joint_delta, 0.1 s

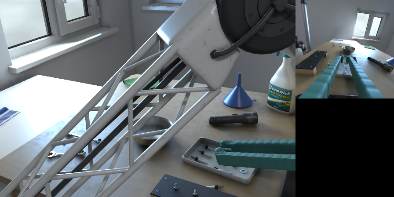R joints 6 43 93 43 106 30, 707 208 57, -63 72 -29, 75 66 0, 16. Torso joints 154. Camera 335 -423 569, 22 88 -43, 96 -27 -6

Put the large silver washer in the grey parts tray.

R500501502499497498499
